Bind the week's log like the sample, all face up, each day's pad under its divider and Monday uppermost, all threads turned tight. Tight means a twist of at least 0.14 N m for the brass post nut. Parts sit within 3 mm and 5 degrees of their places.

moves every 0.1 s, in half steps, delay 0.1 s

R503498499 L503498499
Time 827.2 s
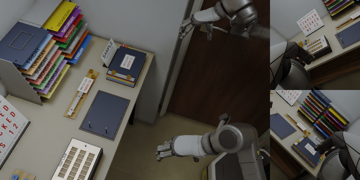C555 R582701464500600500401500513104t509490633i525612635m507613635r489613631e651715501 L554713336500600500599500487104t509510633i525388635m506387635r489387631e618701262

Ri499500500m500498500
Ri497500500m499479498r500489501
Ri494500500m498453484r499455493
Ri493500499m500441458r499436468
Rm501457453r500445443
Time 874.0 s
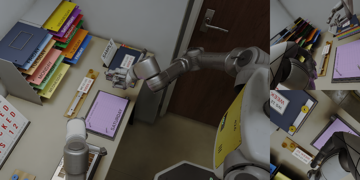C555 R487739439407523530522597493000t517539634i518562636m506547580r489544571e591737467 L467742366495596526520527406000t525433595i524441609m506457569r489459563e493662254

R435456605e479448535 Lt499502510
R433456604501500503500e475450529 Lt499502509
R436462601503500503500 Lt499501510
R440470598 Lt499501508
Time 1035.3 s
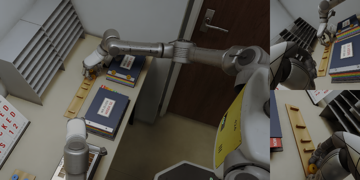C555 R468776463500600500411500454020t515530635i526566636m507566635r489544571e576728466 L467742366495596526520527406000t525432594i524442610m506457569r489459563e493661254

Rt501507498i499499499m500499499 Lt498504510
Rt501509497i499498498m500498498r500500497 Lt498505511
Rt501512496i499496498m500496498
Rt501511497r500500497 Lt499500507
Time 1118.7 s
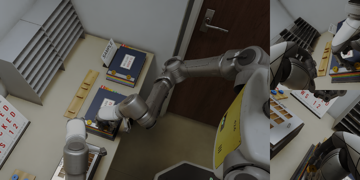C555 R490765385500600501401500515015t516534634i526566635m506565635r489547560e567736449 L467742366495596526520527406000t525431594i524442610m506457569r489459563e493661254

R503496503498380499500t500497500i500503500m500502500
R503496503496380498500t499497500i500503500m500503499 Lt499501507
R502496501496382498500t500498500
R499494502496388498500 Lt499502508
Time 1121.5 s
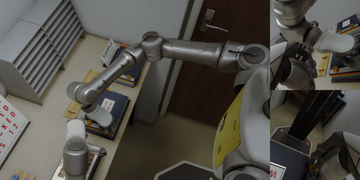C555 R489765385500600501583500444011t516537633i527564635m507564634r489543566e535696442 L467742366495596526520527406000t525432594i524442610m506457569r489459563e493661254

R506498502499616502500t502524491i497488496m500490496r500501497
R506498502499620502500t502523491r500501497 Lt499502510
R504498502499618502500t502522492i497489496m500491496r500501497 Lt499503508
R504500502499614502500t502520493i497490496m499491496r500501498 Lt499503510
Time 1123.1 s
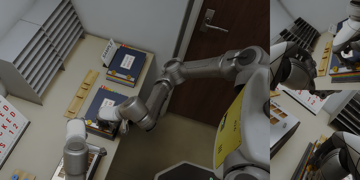C555 R490765385500600500406500533011t516536634i526565635m506564635r489547560e566738445 L467742366495596526520527406000t525431594i524442610m506457569r489459563e493661254

Rt501520493
R502496501500498500500t501513496i499493498m500495498
R502496501500494500500t500503499i500498499m500499499 Lt499502508
R502494501500476500500t500499500i500501500m500501500
R502494501500434500500e507458568 Lt498505510
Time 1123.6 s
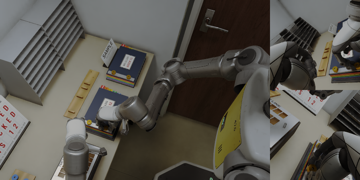C555 R490765385500600500405500530013t516535634i526565635m506564635r489547560e566737447 L467742366495596526520527406000t525431594i524442610m506457569r489459563e493661254

R502494501500398500500t500499500i499501500m500501500 Lt499501507
R504494502498380499500i500501500
R504496502498378499500t500498500i500503500m500503500 Lt499502507
R501496503496380498500i500503499m500503499 Lt498505511
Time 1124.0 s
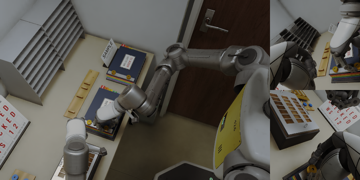C555 R490765385500600502409501458017t516533634i526567635m506566635r489547560e566720466 L467742366495596526520527406000t525431593i524442610m506457569r489459563e493661254

R501496503496384498500t500499500i500503500m500503499
R500496504496390498500r500500501 Lt499502508
R499496502499394497500t500499500r500498505
R500494500499390497500m501501501 Lt498504510
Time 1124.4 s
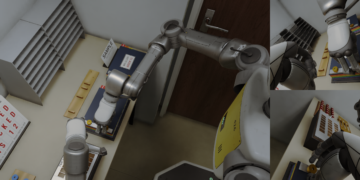C555 R490765386500600502469502405021t516532634i526570635m506569634r489547560e555698469 L467742366495596526520527406000t525432593i524442610m506457569r489459563e493661254

R502494496497382497500r500499506 Lt498504511
R503496497497378497500r500499506
R503498497499376497500r500499506 Lt498504511
R503500497502382496500 Lt499500507
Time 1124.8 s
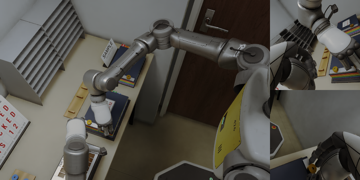C555 R489765386499600501540501409023t515531634i526570635m507570635r489545567e544696458 L467742366495596526520527406000t525432593i524442610m506457569r489459563e493661254

R503502497503392497500
R504500500503428497500
R504498500503468499500 Lt499501507
hold
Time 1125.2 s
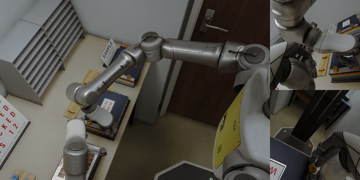C555 R489765385500600500591500458023t515531634i526570635m507570635r489544571e533695441 L467742366495596526520527406000t525431593i524442610m506457569r489459563e493661254

hold
Ri500499500m500499500
Rt501504500i500495500m500495500
hold
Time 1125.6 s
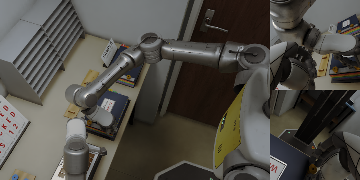C555 R489765385500600501592500462022t515531634i526570635m507570635r489544571e533695439 L467742366495596526520527406000t525431593i524442610m506457569r489459563e493661254

Ri500495500m500495500
Rt500501500i500499500
Rt500507498i499495498m500496498
Rt502518494i498491497m499492496r500500497
Rt502522492i498489496m499491495
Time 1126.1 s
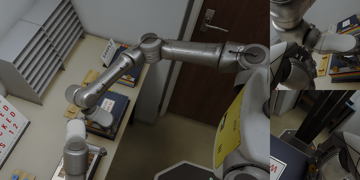C555 R489765385500600501592500462015t516534634i526566636m507565635r489544571e533695439 L467742366495596526520527406000t525431593i524442610m506457569r489459563e493661254

R504498502500502500500t501518494i498491497m499493497r500500497 Lt499502507
R504498502500522500500t501517494i498490497m500492497r500500497e504498510 Lt498505511
R504498502500550500500t501517494r500500497 Lt499501510
R504498502499580502500t501519493r500500497 Lt499502510
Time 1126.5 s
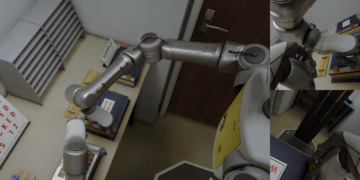C555 R489765385500600501588500452012t516536633i526565635m506564635r489544567e534695443 L467742366495596526520527406000t525432593i524442610m506457569r489459563e493661254

R503498503499604502500t502522492i498488496m500491496r500501497e553512587 Lt498504511
R503498503497616501500t502525490i498487495m499490495r500501497
R503498503497620501500t502525490m499489495r500501497 Lt499501509
R503498503499618502500t502524491 Lt499502509
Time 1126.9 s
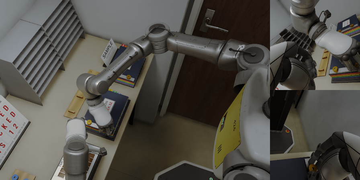C555 R489766385501600502531501405011t516536633i526565635m506564635r489545563e547697461 L467742366495596526520527406000t525431594i524442610m506457569r489459563e493661253

R504498502499612502500t501523491r500501498e568524561
R505498498497610503500t501522491e581586535 Lt499502509
R505498498498610504500t501522492m500490496r500502499e584624507
R504498500498616504500t501521492i497489496m500491496
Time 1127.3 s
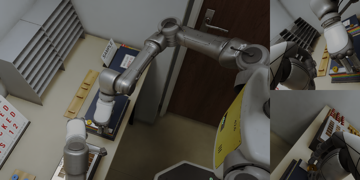C555 R490766385502600502462502408011t516537633i526564635m506564635r489546561e558704470 L467742366495596526520527406000t525431594i524442610m506457569r489459563e493661253

R503498497500620504500t501521493
R502498496500620504500t500520493
R501498498501620503500t500520493
R501498498501610503500t500519493i498489496e488574402
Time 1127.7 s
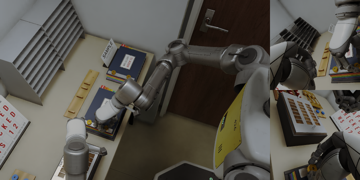C555 R490765385501600500405501468011t516536633i526565635m506564635r489547560e569728461 L467742366495596526520527406000t525430594i524442610m506457569r489459563e493661254

R503498499503590503500t500519493m500492496e475540420
R503498499504558502500t500519493
R502496501502528501500t500519493
R502496501t500520493m500491496 Lt498506511
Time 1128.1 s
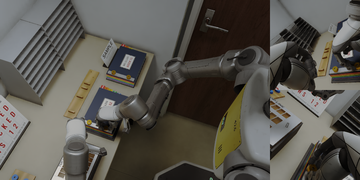C555 R490766385500600500405500532011t516536633i526564635m506564635r489547560e567739444 L467742366495596526520527406000t525431594i524441611m506457569r489459563e493661254

Rt500521492 Lt499502509
Rt500521492 Lt498506511
Rt500521492 Lt499501506
Rt499521492
R500496500t499521492
Rt499521492
Rt499521492
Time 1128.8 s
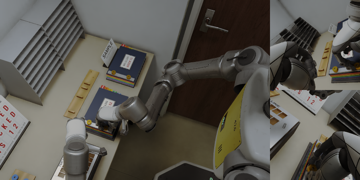C555 R490765385500600500406500534011t516536633i526564635m506564635r489547560e566739444 L467742366495596526520527406000t525431593i524442610m506457569r489459563e493661254

Rt499521492
Rt499521492 Lt499501507
Rt499516495i498491497m500493497 Lt499502509
R500494500500494500500t500505498i499497499m500498499
R500494500500482500500t500499500i500501500m500501500
R502492501500442500500
R502492501500402500500i500501500m500501500e512438596
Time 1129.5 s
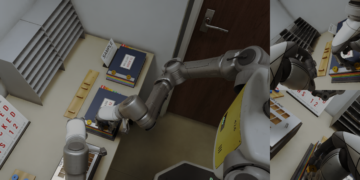C555 R489765385500600500403500523015t516534634i526565635m506565635r489547560e566738445 L467742366495596526520527406000t525431594i524442610m506457569r489459563e493661254

R503496503498384499500t500500499i500502500m500501500e507414604
R503498503498380499500t500498500i500504500m500503500
R503498503498380499500i500503500 Lt499502509
R501496503496384498500
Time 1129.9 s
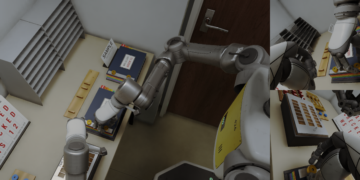C555 R490765385500600502418502443018t516533633i526568635m506567635r489547560e567722464 L467742366495596526520527406000t525431594i524442610m506457569r489459563e493661254

R500496504496388498500i500501500m500501500r500499502
R498496504496392498500i500501500m501501500r500497506e434414486 Lt499502508
R499494502497390497500t500499500m501501500r500497507
R503494499497384497500i500501500m501501500r500498507
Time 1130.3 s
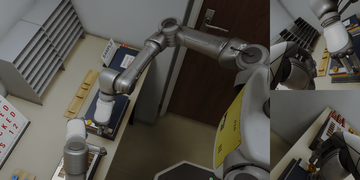C555 R489765386499600502484502401021t516532634i526570635m506569635r489545564e556700469 L467742366495596526520527406000t525430594i524442610m506457569r489459563e493661254

R503494497499378497500m500501500
R503498497499378497500
R503498497499382497500r500500502
R503502497502390496500
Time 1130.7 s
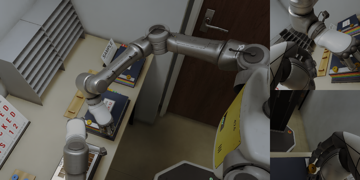C555 R489765385499600500565500424023t515531634i526570635m507570635r489544569e541697454 L467742366495596526520527406000t525430594i524442610m506457569r489459563e493661254

R505502498503418497500e456488417
R504500500503462499500r500500501
hold
hold
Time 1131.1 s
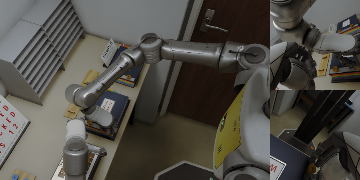C555 R489765385500600500592500461023t515531634i526570635m507570635r489544571e533695440 L467742366495596526520527406000t525430594i524442610m506457569r489459563e493661254

hold
hold
R503498499 Lt499502507
R504500500 Lt498506511
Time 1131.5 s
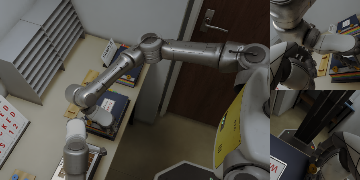C555 R489765385500600500592500461023t515531634i526570635m507570635r489544571e533695439 L467742366495596526520527406000t525431594i524442611m506457569r489459563e493661254

Lt499502509
Lt499502507
Lt499502507
hold
Ri500499500m500498500
Rt500503500i500496500m500495500
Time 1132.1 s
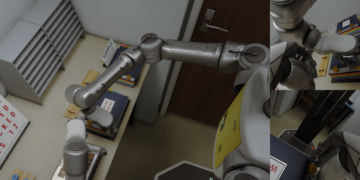C555 R489766385500600500592500461023t515531634i526570635m507570635r489544571e533695439 L467742366495596526520527406000t525432594i524442610m506457569r489459563e493661254

hold
Ri500496500m500495500
Rt500503500i500496500
Rt500505499i499498499m500498499 Lt499502508
Rt501514496i498494498m500494497r500500497
